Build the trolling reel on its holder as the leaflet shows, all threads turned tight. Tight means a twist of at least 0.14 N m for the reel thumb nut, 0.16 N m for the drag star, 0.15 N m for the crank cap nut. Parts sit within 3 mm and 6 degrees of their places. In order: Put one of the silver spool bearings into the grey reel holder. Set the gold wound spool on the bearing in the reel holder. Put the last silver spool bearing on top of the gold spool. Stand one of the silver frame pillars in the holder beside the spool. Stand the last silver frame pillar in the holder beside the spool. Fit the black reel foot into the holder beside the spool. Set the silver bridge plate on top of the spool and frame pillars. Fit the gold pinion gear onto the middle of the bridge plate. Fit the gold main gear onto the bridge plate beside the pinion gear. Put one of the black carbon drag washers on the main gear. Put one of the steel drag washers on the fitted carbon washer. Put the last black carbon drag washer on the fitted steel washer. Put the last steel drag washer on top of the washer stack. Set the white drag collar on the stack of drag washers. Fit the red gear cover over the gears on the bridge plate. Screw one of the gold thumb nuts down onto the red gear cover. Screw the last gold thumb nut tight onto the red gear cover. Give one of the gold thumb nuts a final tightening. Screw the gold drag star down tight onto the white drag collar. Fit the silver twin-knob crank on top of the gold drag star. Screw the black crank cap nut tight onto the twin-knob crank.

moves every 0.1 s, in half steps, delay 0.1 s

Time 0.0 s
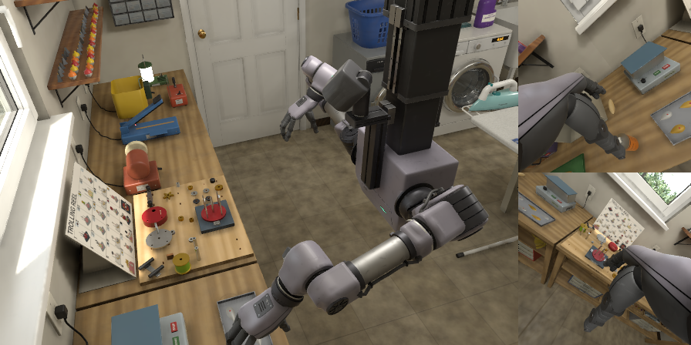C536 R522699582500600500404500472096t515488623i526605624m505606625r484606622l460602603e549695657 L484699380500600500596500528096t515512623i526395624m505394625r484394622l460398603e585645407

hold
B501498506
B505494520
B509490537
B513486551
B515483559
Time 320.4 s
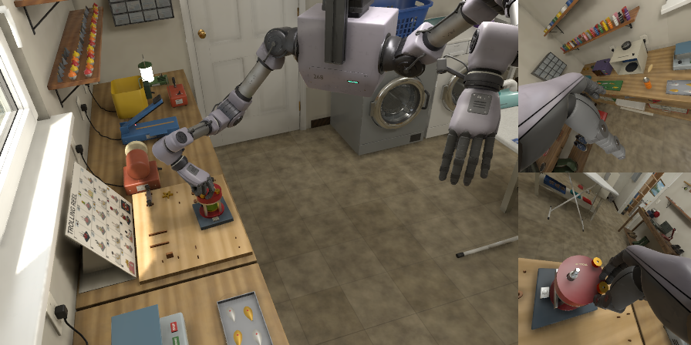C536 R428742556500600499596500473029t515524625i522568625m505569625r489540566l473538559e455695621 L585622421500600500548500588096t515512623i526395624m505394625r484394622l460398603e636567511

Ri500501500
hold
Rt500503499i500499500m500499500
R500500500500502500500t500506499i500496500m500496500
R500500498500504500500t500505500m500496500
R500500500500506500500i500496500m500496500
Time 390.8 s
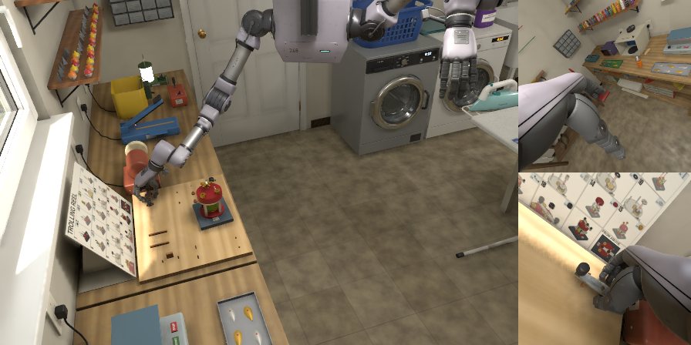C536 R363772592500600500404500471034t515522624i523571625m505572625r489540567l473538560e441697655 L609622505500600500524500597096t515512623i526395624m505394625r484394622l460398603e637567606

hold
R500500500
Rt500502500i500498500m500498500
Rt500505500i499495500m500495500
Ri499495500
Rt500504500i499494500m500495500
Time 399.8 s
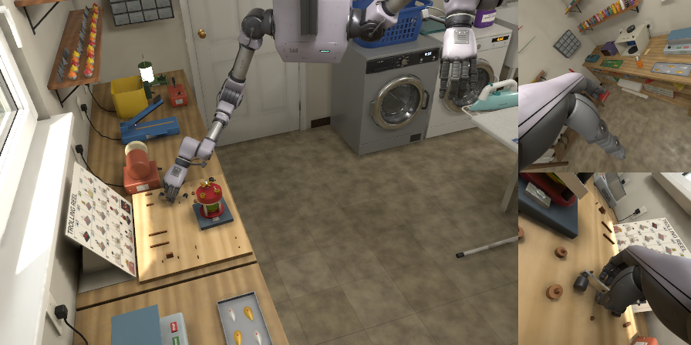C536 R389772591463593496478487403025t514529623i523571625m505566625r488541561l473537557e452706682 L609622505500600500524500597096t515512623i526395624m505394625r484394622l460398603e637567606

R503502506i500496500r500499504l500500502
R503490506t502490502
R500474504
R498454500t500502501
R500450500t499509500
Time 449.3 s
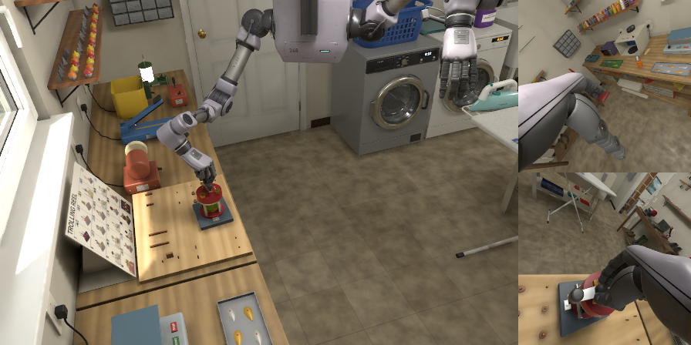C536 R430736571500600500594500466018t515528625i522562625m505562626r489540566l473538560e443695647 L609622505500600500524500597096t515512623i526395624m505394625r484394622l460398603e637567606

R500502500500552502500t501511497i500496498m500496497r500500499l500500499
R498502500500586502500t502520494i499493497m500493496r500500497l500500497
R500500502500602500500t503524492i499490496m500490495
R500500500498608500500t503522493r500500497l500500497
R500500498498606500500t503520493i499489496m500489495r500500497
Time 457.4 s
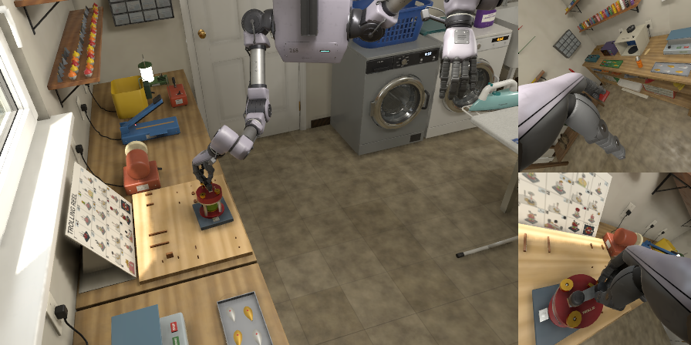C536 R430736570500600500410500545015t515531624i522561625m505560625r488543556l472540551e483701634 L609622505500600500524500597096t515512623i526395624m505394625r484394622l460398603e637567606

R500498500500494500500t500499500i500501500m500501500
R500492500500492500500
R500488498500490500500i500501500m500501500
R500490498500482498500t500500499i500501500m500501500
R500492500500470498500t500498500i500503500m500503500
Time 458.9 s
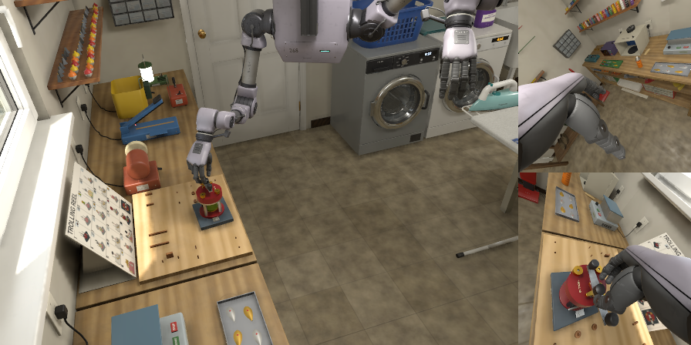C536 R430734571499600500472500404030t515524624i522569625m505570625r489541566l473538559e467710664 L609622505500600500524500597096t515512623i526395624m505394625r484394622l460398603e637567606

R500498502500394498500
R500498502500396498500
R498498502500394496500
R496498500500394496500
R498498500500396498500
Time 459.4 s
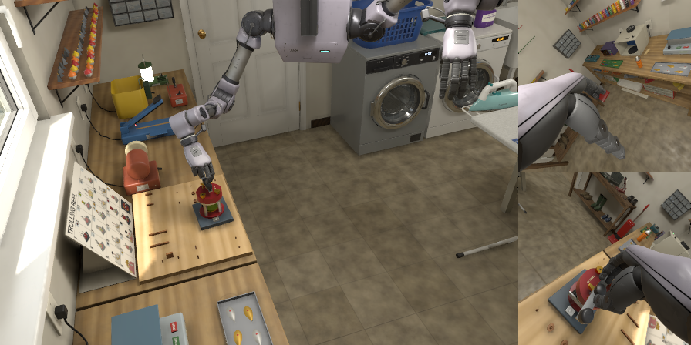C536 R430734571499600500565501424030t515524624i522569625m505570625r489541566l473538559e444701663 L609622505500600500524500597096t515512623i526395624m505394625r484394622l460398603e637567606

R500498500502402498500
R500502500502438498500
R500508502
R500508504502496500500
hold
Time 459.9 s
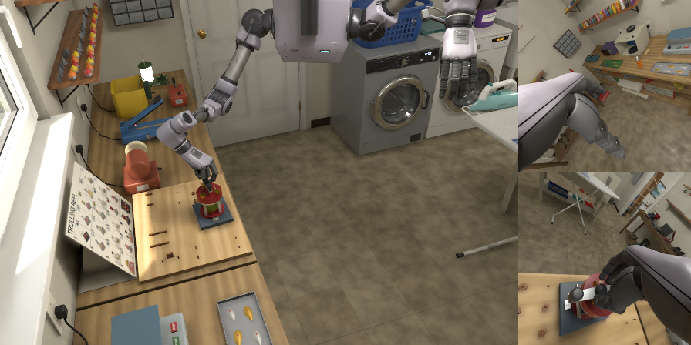C536 R430735572500600500596500471030t515524624i522569625m505570625r489541566l473538559e443694646 L609622505500600500524500597096t515512623i526395624m505394625r484394622l460398603e637567606

R500500498
hold
Rt500501500i500499500m500498500
R500504498500502500500t500504500i500496500m500495500
R500506498500504500500m500495500
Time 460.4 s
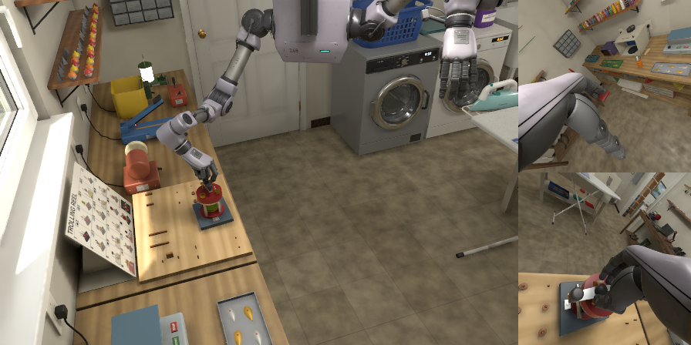C536 R430735571500600500596500471029t515525624i522568625m505568625r489541566l473538559e443694645 L609622505500600500524500597096t515512623i526395624m505394625r484394622l460398603e637567606

R500504498500506500500t500504500i500496500m500495500
R498502500500506500500t500503500i500496500m500495500
R500500500500504500500t500498500i500496500m500495500
R500500500500504500500i500496500m500497500
R500500500500508500500i500496500m500500499
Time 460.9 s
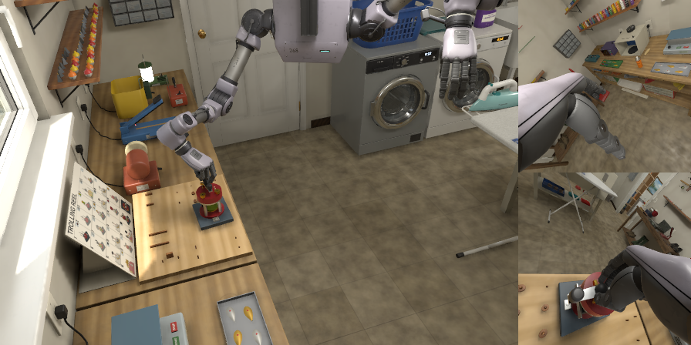C536 R430736571500600500594500467020t515527624i522562625m505561626r489541566l473538559e443695646 L609622505500600500524500597096t515512623i526395624m505394625r484394622l460398603e637567606

R500500500500518500500i500495500
R498502500500552500500t500508499i500497499m500495498l500500499
R498502500500588500500t501516496i500494497m500491497r500500497l500500497
R498500502500602500500t502521494i499490496m500489496
R500500500500606500500m500488495r500500497l500500498
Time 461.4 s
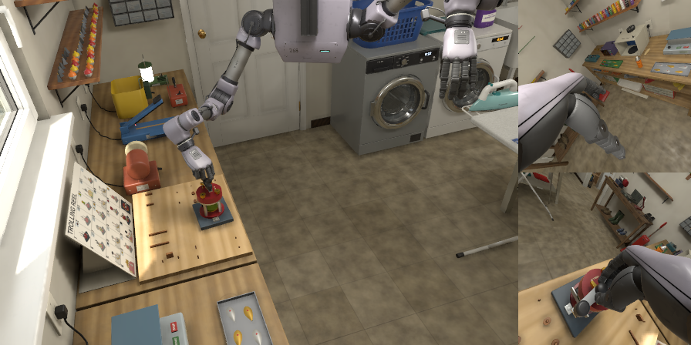C536 R430736571500600501568500427016t515530624i522560625m505561625r489541564l473538557e442698657 L609622505500600500524500597096t515512623i526395624m505394625r484394622l460398603e637567606

R500500498498606502500t502517495r500500497l500500498
R498500500498608502500i499490496l500500498
R498500500500606500500t502518494r500500497l500500498
R498500500500604502500r500501497l500501498
R498500502500608502500
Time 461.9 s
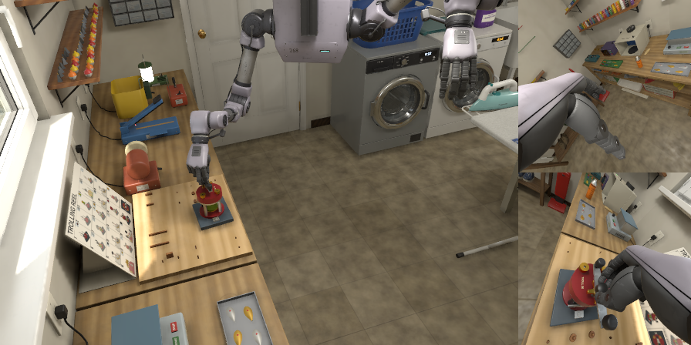C536 R430736570501600500476500403015t515530624i522560625m505560625r488541559l473538554e460709667 L609622505500600500524500597096t515512623i526395624m505394625r484394622l460398603e637567606

R498500502502608502500r500501498l500501498
R498500502502608502500
R500500502502606502500r500501498l500501498
R500500502502606502500
R500500502502606502500
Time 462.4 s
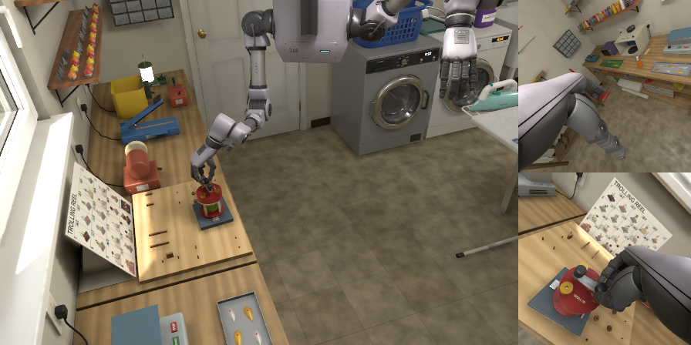C536 R430736570501600499405501469015t516530624i522560625m505560625r488542556l472539551e483709653 L609622505500600500524500597096t515512623i526395624m505394625r484394622l460398603e637567606

R500500502502606502500
R500500502502598500500
R500498502502562500500
hold
Rt501514496i499492498m500490496l500501500
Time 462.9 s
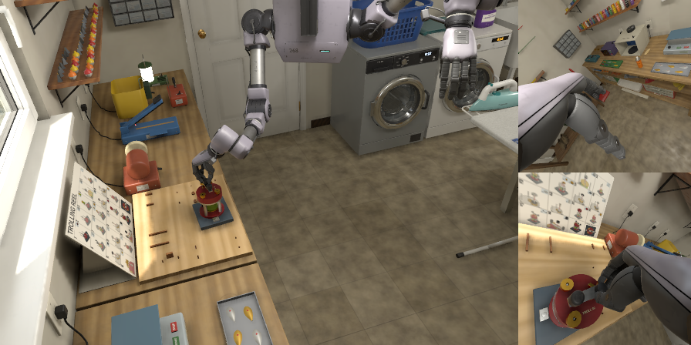C536 R430736570500600500410500544015t516530624i522560625m505559625r488543556l472540551e483701635 L609622505500600500524500597096t515512623i526395624m505394625r484394622l460398603e637567606

Rt501517495i499491497m500489495
Rt500513496i499492497m500492496
Rt500505499i500497499m500497499l500499500
R500498500500496500500t500499500i500501500m500501500
R500492500500492500500
R502488500500488500500i500501500m500501500
R500488498500482500500t500500499
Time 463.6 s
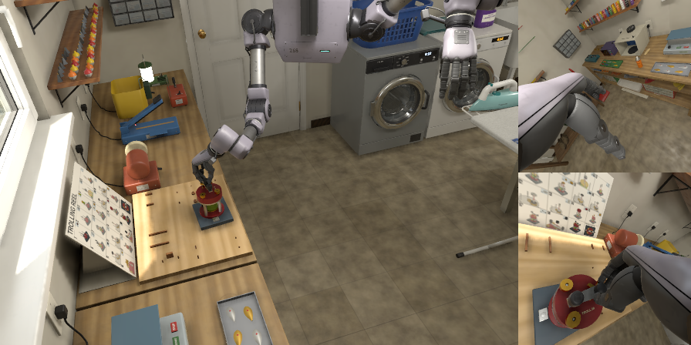C536 R430735571500600500409500542019t516528624i522562625m505561625r488543556l472540551e483701634 L609622505500600500524500597096t515512623i526395624m505394625r484394622l460398603e637567606

R500494498500470500500t500497500i500503500m500503500
R502498498500436498500t500495500i501506500m500508500r500499504l500499503
R504500500500404498500t499497501i501506500r500498506l500499504
R502500502500388500500r500497507l500499505
R500500502498386500500i500502500r500499505l500499505
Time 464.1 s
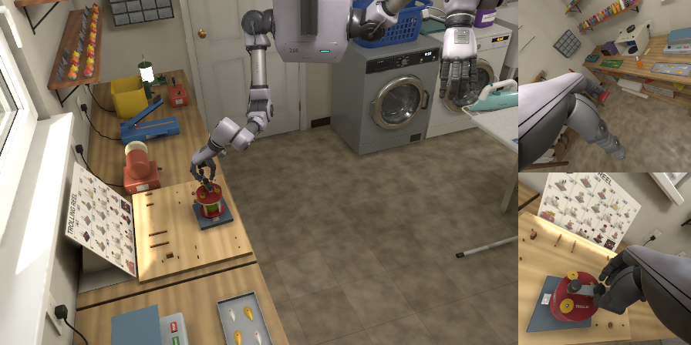C536 R430734570501600501400501495028t516524624i522567625m505568625r488541559l473539554e485706644 L609622505500600500524500597096t515512623i526395624m505394625r484394622l460398603e637567606

R500498502498384500500r500500504l500499504
R500498502498386500500
R502498500498386498500l500500501
R500498500498386498500
R500498502498384498500
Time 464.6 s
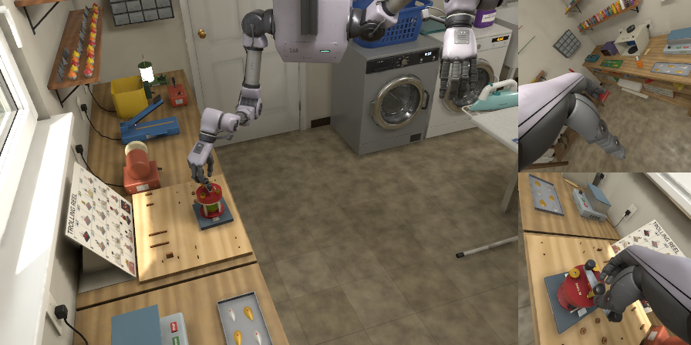C536 R430734570500600501456501410030t515524625i522569625m505569626r489540565l473537559e470710663 L609622505500600500524500597096t515512623i526395624m505394625r484394622l460398603e637567606

R500500502500386498500
R498498502500384498500
R498498502500386496500
R498498502500384496500
R498498502500392496500
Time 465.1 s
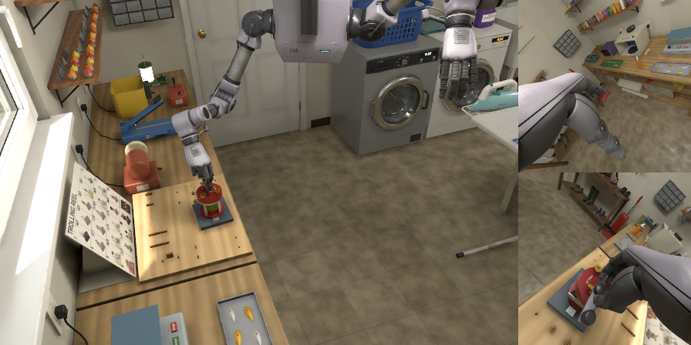C536 R431734571499600500559501419030t515524625i522569625m505569626r489540566l473538559e444701662 L609622505500600500524500597096t515512623i526395624m505394625r484394622l460398603e637567606

R500502500500432498500
R500508500
R500508502502496498500
hold
hold
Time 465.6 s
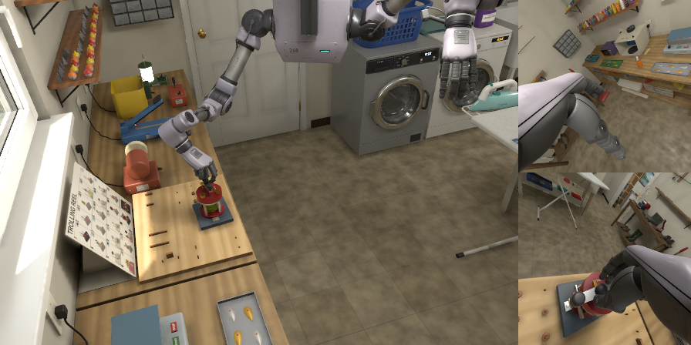C536 R430735571500600500591500459030t515524625i522569625m505569626r489540566l473538559e442696650 L609622505500600500524500597096t515512623i526395624m505394625r484394622l460398603e637567606

hold
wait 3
R500504500500502500500t500504500i500497500m500496500
R500508498500504500500t500506500i500496500m500495500
R500506498500504500500t500506500i500496500m500494500
R500502498500504502500t500505500i500495500m500494500
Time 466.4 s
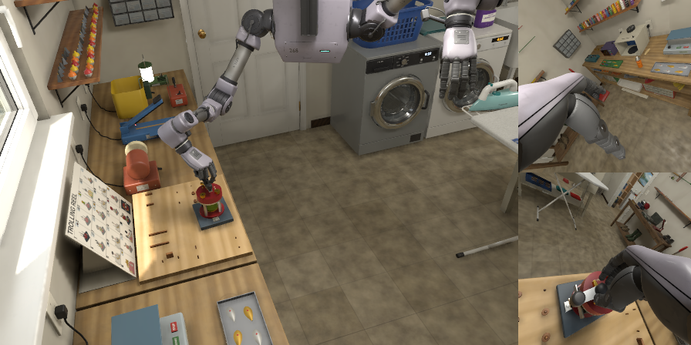C536 R430736571500600500590500457024t515527625i522567625m505566626r489540566l473538559e442696650 L609622505500600500524500597096t515512623i526395624m505394625r484394622l460398603e637567606

R500500500500506502500t500500499i500496500m500494500
R502500500500506500500i500495500m500499499
R500500500500508500500i500495500m500500499
R498500500500518500500i500495500
R498500500500552500500t501507499i500498499m500495499
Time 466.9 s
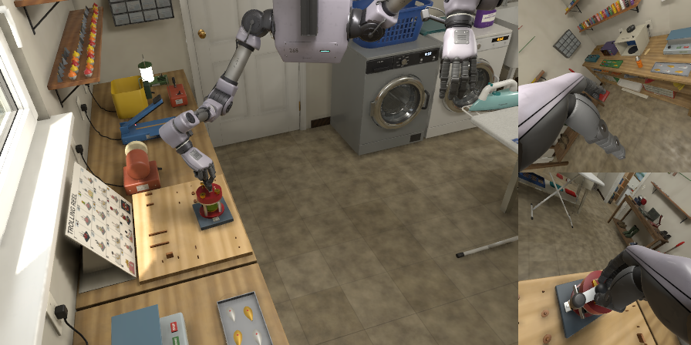C536 R430736571500600500588500452019t515527624i522561626m505562625r489540566l473538559e442696651 L609622505500600500524500597096t515512623i526395624m505394625r484394622l460398603e637567606

R498502500500588500500t501513497i500495498m500493498r500500497l500500497
R500502500500604500500t501514496i499493497m500492497
R500500500498606500500t501514496i499491497m500491496r500500497
R500500500498604502500t502516495i499490496m500490495r500500497l500500498
R500500498500606502500t503518494i499490496m500489495l500500498
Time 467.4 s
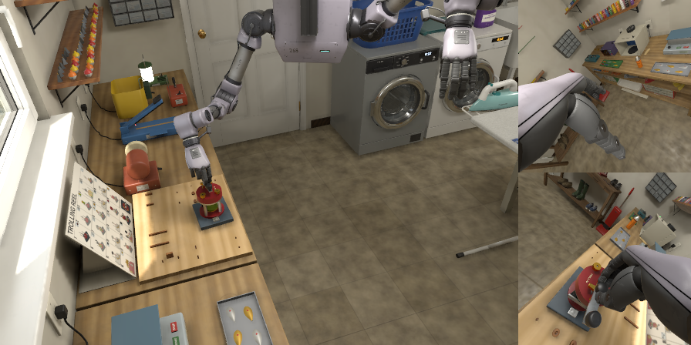C536 R430736571500600500531500405016t514530624i522561625m505561625r489540563l473538556e448704667 L609622505500600500524500597096t515512623i526395624m505394625r484394622l460398603e637567606

R498500500500608502500t503519494i499489496r500500497l500500498
R498500500500610502500i499490497r500501497l500501498
R498500500500606502500t504519494l500501498
R498500500500608502500
R500500500502604502500t507519494i499489496r500501498l500501498
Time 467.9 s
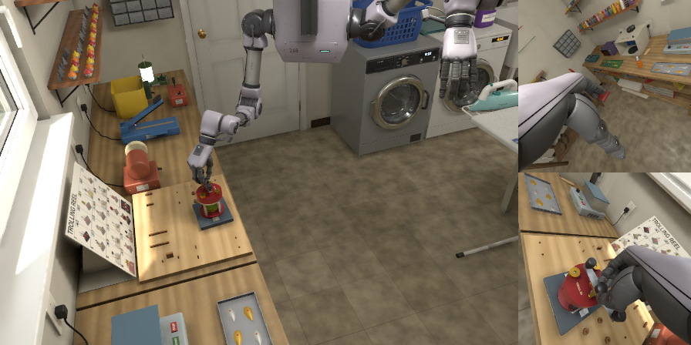C536 R430736570501600500436500423015t512530624i522561625m505560625r488541558l473538553e475711661 L609622505500600500524500597096t515512623i526395624m505394625r484394622l460398603e637567606

R502500500502606502500
R504500498502608500500t508519494i499488495m500495498l500501499
R503498494500608500500
R501498492500608500500t510518494i499486495m500499500r500501500
R501498492500598500500
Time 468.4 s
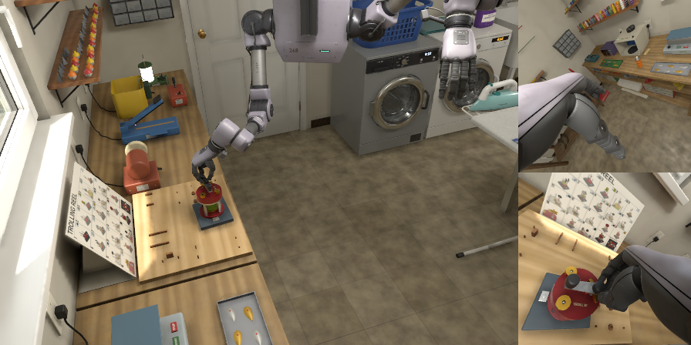C536 R429736572500600500401500512010t509533623i522561625m505554623r488542556l472540551e485705643 L609622505500600500524500597096t515512623i526395624m505394625r484394622l460398603e637567606

R499496492502564502500t514517495l500501500
hold
R497496490t515515495m500496498
hold
R495496489498500498500t512512497i499490497m500498499
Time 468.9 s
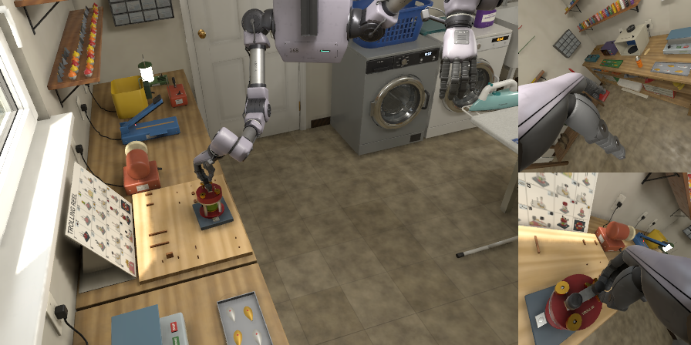C536 R430736572499600501417499556008t509534622i522561625m505553622r488543556l472541551e482700632 L610622505500600500524500597096t515512623i526395624m505394625r484394622l460398603e637567606

R495496489498498498500t504504499i500496499m500501500
R494496487498496500500t499500500i500500499m500502501
R495490489498494500500t500499500i500501500m500502501
R495486489498490500500m500503501
R495486491500482500500t501500500
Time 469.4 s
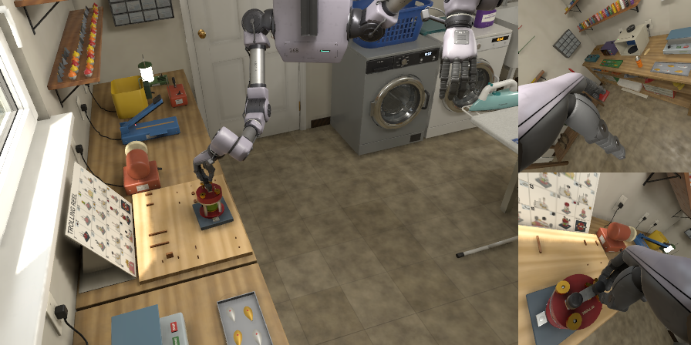C536 R430736572500600501416499554011t507532623i522563625m505554623r488543556l472541551e482700632 L610622505500600500524500597096t515512623i526395624m505394625r484394622l460398603e637567606

R499490494500470498500t501499500i500502500m500501499
R502496498500442498500t503494500i501506500m500508499r500499503l500499502
R504500498500416498500t504493501m500511500r500499505l501498505
R504502502500402500500t505495501i500504500r500499505l501498506
R502502500500398500500m500504502r500499505l500498505
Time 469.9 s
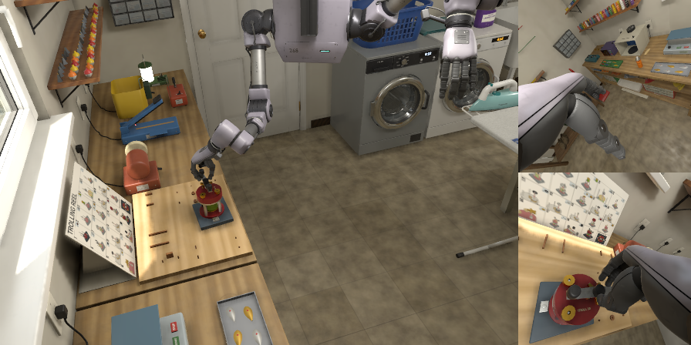C536 R430734570500600500401500514025t511527623i522567625m505565623r488542559l472539553e485704640 L609622505500600500524500597096t515512623i526395624m505394625r484394622l460398603e637567605

R500502500500398500500t502499501r500499504l500499503
R500500502498398500500r500499504l500500502
R502500502498400500500t501500500r500499502l500500501
R502500502500408500500
R500504500500440498500
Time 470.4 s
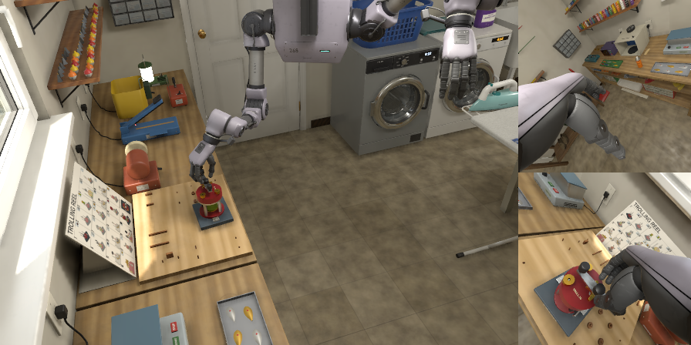C536 R430734570499600500430500428030t514524624i522569626m505569625r489540566l473538559e478711659 L609622505500600500524500597096t515512623i526395624m505394625r484394622l460398603e637567606

R500510500
R500514500
R498514502
R498508500
R500504500
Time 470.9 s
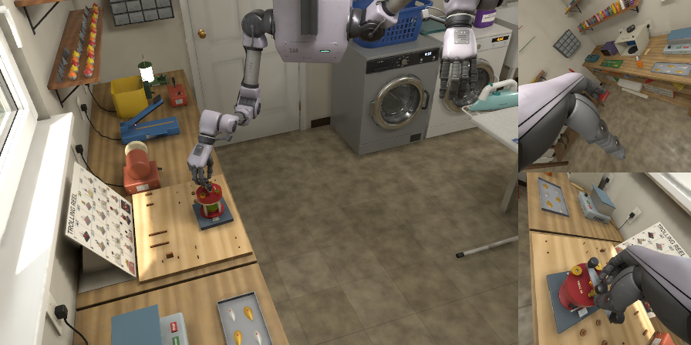C536 R430736571500600500452500413030t515524624i522569626m505569625r489540566l473538559e471711664 L609622505500600500524500597096t515512623i526395624m505394625r484394622l460398603e637567606

hold
Ri500501500
hold
hold
Ri500502500
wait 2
Rt500503500i500498500m500496500
Rt500504501i500497501m500495500
Rt500504500m500495499
R500502500t500505500i500495500m500495500
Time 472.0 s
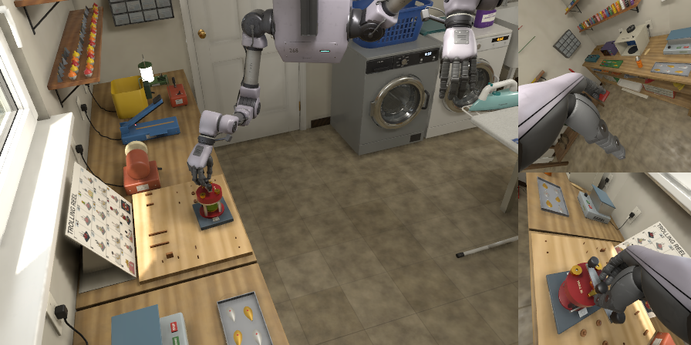C536 R430736570500600500451500413025t515527624i522568625m505566626r489540566l473538559e471711664 L609622505500600500524500597096t515512623i526395624m505394625r484394622l460398603e637567606

Rt500501500i499493500m500495500
Rm500495500
Ri499493500m500499500
Ri499492499
Rt500503499i500496499m500499499
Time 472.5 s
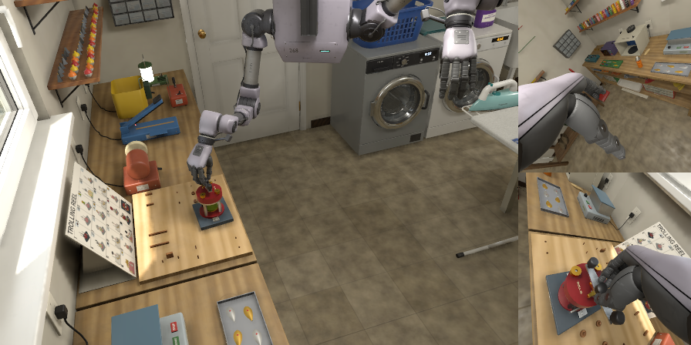C536 R430736570500600500451500413019t515527625i522562626m505561626r489540566l473538559e471711664 L609622505500600500524500597096t515512623i526395624m505394625r484394622l460398603e637567606

Rt502523492i499489495m500489495r500500499l500500499
Rt505541481i498479491m500480490r500500497l500500497
Rt508552469i498472486m500475485
Rt508550470i498472486r500500497l500500498
Ri498472486m500475485r500500497l500500498
Rl500500498
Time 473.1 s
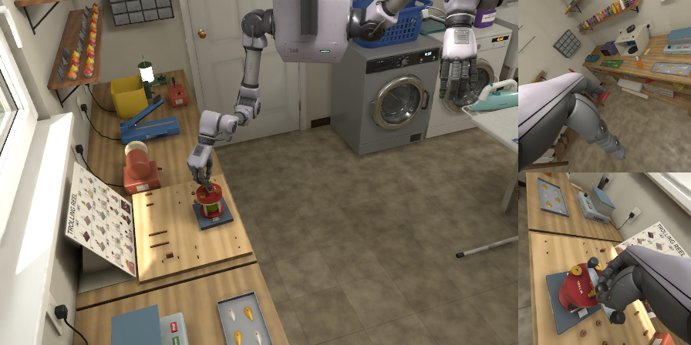C536 R430736570500600500451500413014t513531624i522559625m505559625r489540562l473538556e471711664 L609622505500600500524500597096t515512623i526395624m505394625r484394622l460398603e637567606

Rt510549470r500500497l500500498
hold
R500504502500522500500r500501497l500501498
R498506502500562500500
R498506502502570500500
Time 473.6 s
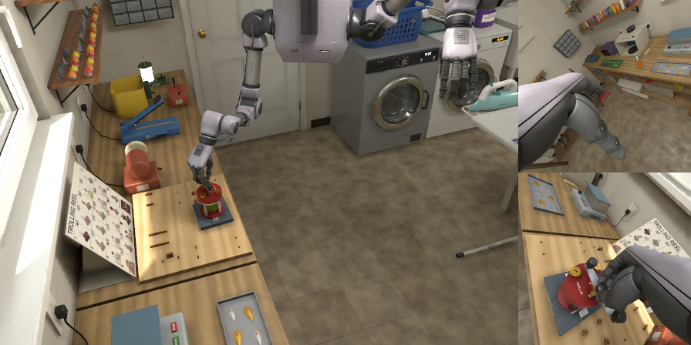C536 R430736570500600499440499420013t512531624i522559625m505560625r488541558l473538553e473711663 L609622505500600500524500597096t515512623i526395624m505394625r484394622l460398603e637567606

R498504502502538502500t513549469r500501499l500501499
hold
hold
R497504506502526500500t517549469m500473484r500501499l500501499
R497504506502548500500
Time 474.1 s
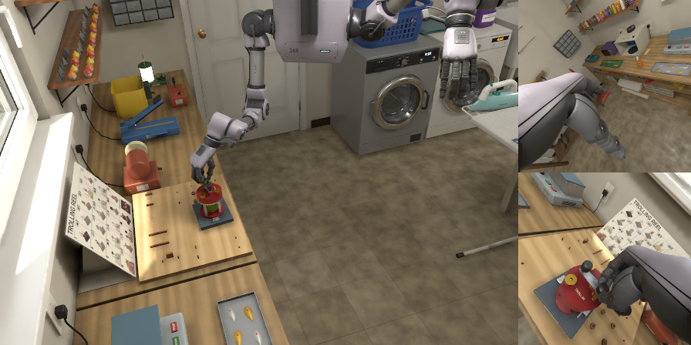C536 R430737570500600499421499438013t508531623i521558625m505560625r488542556l472539552e480711658 L609622505500600500524500597096t515512623i526395624m505394625r484394622l460398603e637567606

R497504506502536500500
hold
hold
Rt514541480i498480491m500479489
Rt505515496i499493498m500492497
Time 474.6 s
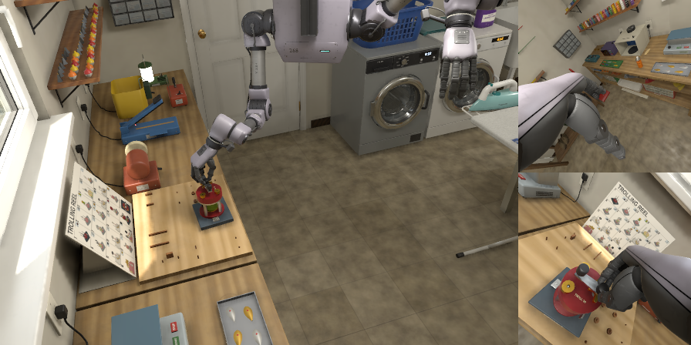C536 R430737570500600499411500455013t510531624i521558625m505560625r488543555l472540551e483710654 L609622505500600500524500597096t515512623i526395624m505394625r484394622l460398603e637567606

Rt499500500i500500499m500500501
Rt498500500i500500499m500501500
Rt499500499i500500499
Rt499500499i500499500m500501499
Rt500498499i500500499m500503499
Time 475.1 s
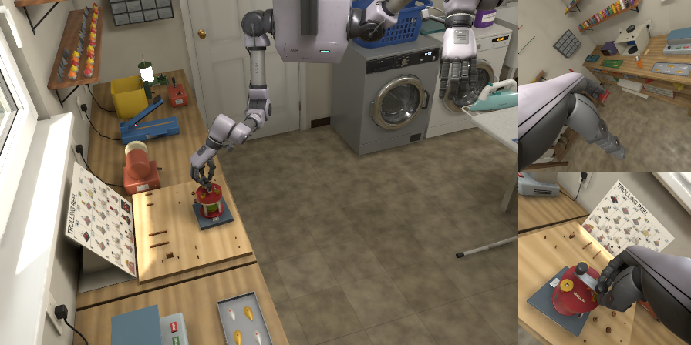C536 R430737571500600500410500456018t509529624i522562625m505562626r488543555l472540551e483710654 L609622505500600500524500597096t515512623i526395624m505394625r484394622l460398603e637567606

Rt502494500i500504500m500506500r500499503l500499502
Rt504493501i501509500m500508500r500499505l501498505
Rt504495501i501510500r500499505l501498506
Rt503499501i500505500r500499506l500499505
Rr500499505l500500503
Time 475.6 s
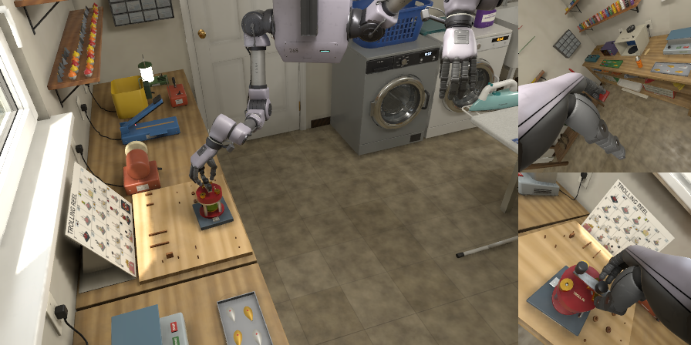C536 R430737571500600500410500456034t513522624i523572625m505570625r488542561l473538557e483710654 L609622505500600500524500597096t515512623i526395624m505394625r484394622l460398603e637567606

R500498498t501501500i500499500r500499504l500500502
R500486498
R500468500
R500448502500498500500
R502436504500494500500
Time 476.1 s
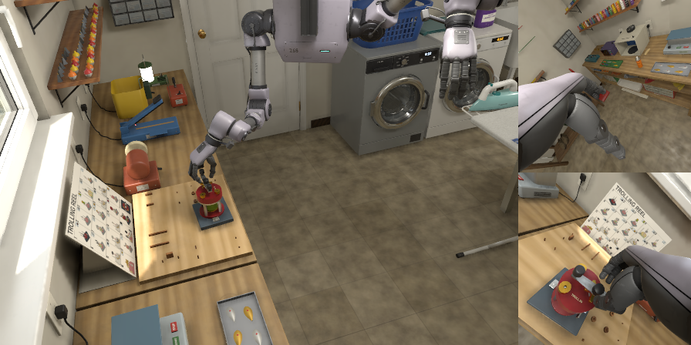C536 R430732571500600500410500456033t515523624i523571625m505571625r489540566l473538559e483709653 L609622505500600500524500597096t515512623i526395624m505394625r484394622l460398603e637567606

R511440511500484500500
R523452519500472500500
R527462523500466500500
R525468523500466500500
R523472523500466500500
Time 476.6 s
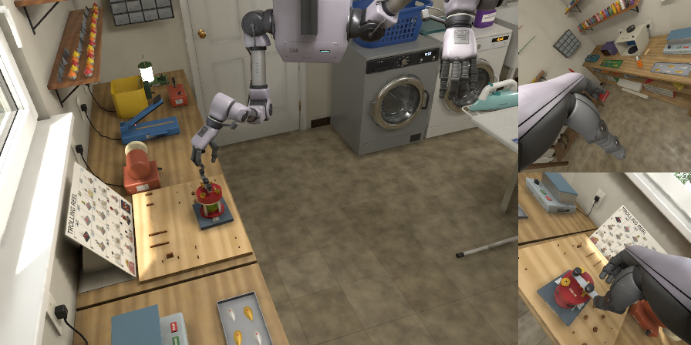C536 R434718575499600500422499438033t515523624i523571625m505571625r489540566l473538559e484710654 L609622505500600500524500597096t515512623i526395624m505394625r484394622l460398603e637567606

R523476523502466500500
R520480518502470498500
R518484516500476498500
R512488513500484500500
R507494507500490500500
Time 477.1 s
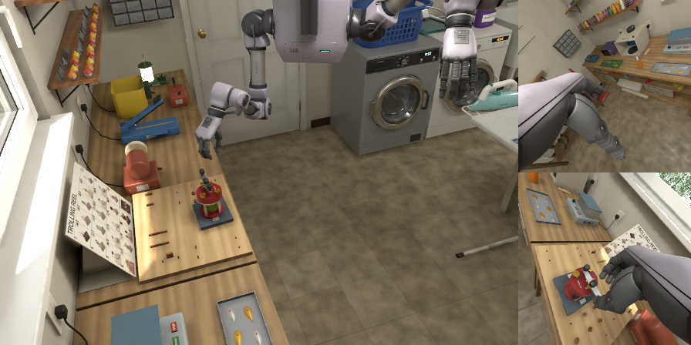C536 R440713580499600500442499419033t515523624i523571625m505571625r489540566l473538559e483711659 L609622505500600500524500597096t515512623i526395624m505394625r484394622l460398603e637567606

R504498502
hold
R500500500
hold
hold
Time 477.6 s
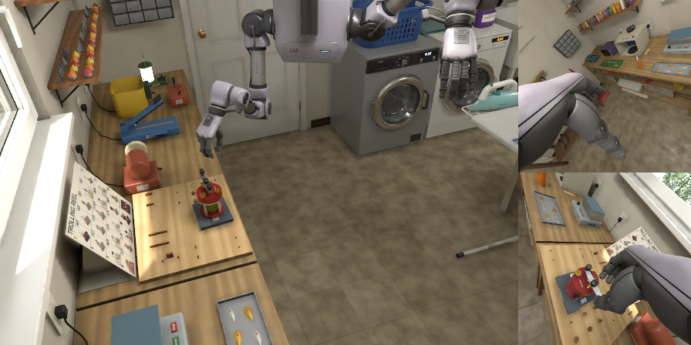C536 R441712581500600500444500417033t515523624i523571625m505571625r489540566l473538559e483711660 L609622505500600500524500597096t515512623i526395624m505394625r484394622l460398603e637567606

hold
hold
hold
hold
hold
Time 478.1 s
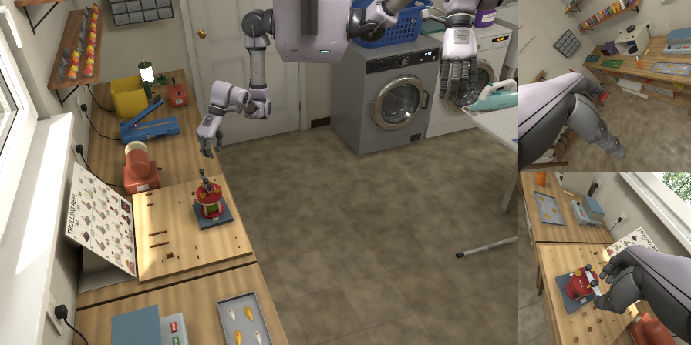C536 R441712581500600500444500417033t515523624i523571625m505571625r489540566l473538559e483711660 L609622505500600500524500597096t515512623i526395624m505394625r484394622l460398603e637567606

hold
hold
hold
hold
hold
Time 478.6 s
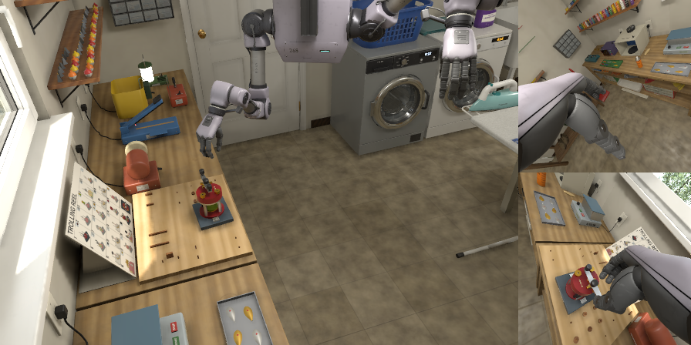C536 R441712581500600500444500417033t515523624i523571625m505571625r489540566l473538559e483711660 L609622505500600500524500597096t515512623i526395624m505394625r484394622l460398603e637567606

done
